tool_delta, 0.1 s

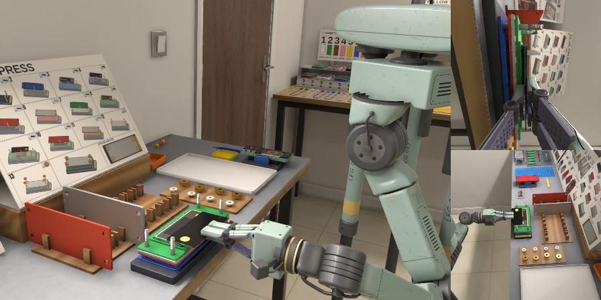R -9 405 733, -89 0 46, 0 -100 0, 1. Base. Camera 1306, 1 31 95, 100 -3 0

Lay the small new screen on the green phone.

R500500500499500499515 B500500500
